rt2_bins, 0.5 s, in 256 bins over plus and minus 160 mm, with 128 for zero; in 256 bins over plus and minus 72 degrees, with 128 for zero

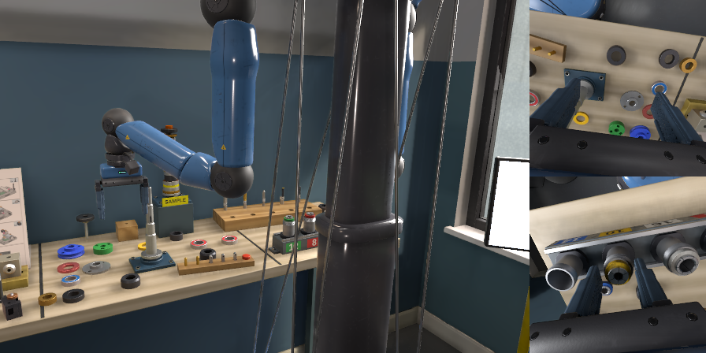R 340 -322 110, 0 0 -100, -6 100 0, 44. L 290 423 203, 0 0 -100, 0 100 0, 94. Base. Camera -784 538 548, 88 -42 -24, -43 -90 2

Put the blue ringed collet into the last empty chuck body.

0 146 119 154 128 128 128 135 128 128 128 128 128 128 0 128 128 128
